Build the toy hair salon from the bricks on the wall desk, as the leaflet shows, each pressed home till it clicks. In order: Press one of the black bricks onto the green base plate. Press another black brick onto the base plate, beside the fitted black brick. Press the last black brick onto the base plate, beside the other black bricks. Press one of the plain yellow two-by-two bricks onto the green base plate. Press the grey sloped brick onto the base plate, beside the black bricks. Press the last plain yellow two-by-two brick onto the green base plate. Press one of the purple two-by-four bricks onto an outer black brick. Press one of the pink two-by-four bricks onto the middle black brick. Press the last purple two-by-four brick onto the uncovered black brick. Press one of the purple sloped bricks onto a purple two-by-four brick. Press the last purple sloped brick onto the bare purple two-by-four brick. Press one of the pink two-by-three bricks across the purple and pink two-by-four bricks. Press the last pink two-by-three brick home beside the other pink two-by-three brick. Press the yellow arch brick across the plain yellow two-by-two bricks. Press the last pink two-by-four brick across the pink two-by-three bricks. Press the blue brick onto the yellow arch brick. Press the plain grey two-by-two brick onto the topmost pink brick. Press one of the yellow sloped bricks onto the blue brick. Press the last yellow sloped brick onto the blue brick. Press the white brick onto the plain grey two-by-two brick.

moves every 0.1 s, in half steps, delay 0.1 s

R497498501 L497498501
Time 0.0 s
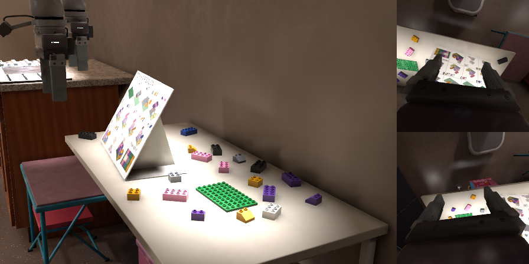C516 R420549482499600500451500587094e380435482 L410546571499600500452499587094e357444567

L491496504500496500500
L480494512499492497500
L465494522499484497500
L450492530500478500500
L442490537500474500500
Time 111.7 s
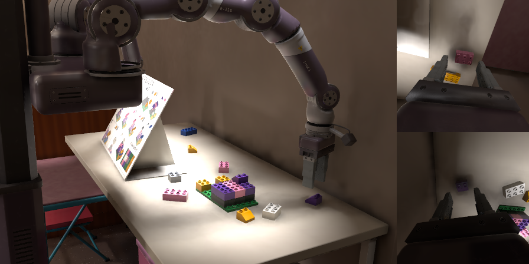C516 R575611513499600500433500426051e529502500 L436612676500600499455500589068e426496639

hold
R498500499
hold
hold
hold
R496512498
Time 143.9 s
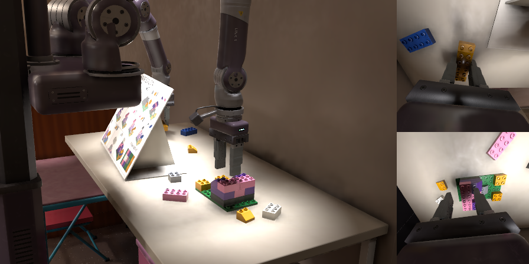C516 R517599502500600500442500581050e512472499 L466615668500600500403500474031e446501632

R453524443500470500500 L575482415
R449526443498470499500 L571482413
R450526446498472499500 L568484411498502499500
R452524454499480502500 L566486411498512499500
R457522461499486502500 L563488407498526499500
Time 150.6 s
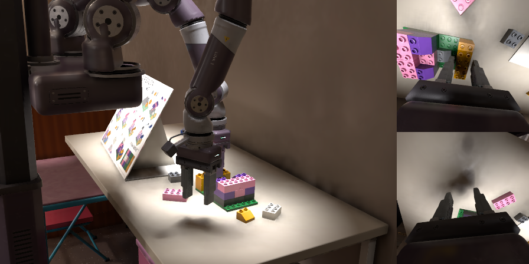C516 R499609482500600500418500557050e515484482 L509612533500600500450500587041e479493542

R483502532500488500500 L489446558500498500500
R474502552500480500500 L487460579500496500500
R469502567501474498500 L485482592500494500500
R465504579501470498500 L487494597502494501500
R460504583502468501500 L487500597502494501500
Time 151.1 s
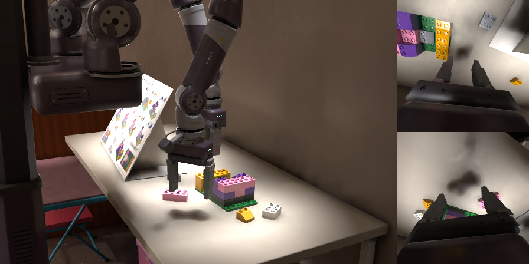C516 R493610494500600499410501543084e513485498 L507602551501600500448501585046e477482554

R462504580502470501500 L485504596
R466502572502472501500 L485506596503494499500
R472502557502478501500 L485506596503494499500
R478502541502484501500 L483506595503494499500
R489504521 L484508594
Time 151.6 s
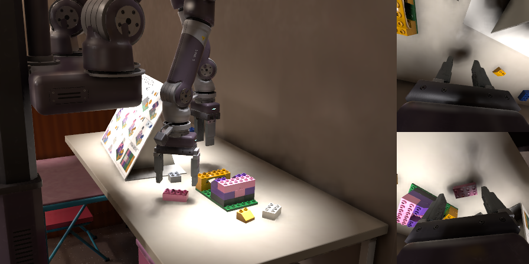C516 R485611513500600499402500519084e498486525 L504603577501600500444500583046e477481572

R497506505 L485508596502496501500
R500504500502498501500 L486508594502494501500
L488506595503494499500
L485506596503494499500
R498498499 L485506596503494499500
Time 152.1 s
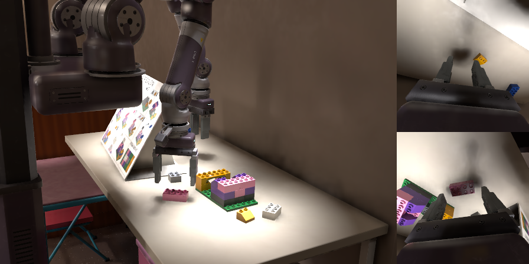C516 R484612515500600500401500516084e497487527 L500606603501600500440500580046e474484590

L486506594
L486508594503496499500
L485508596503494499500
L485506596503494499500
L487506597503494499500
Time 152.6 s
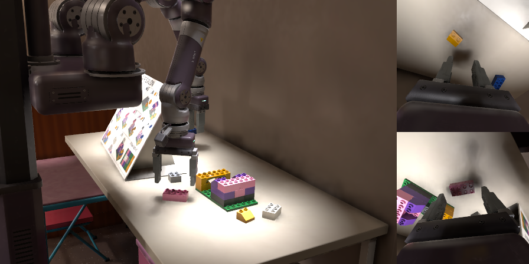C516 R484612515500600500401500516084e497487527 L497608628501600501436500577046e468489606

L486506594503494499500
L486506594503494499500
L487506597504494497500
L486506594504496497500
L486506590504496497500
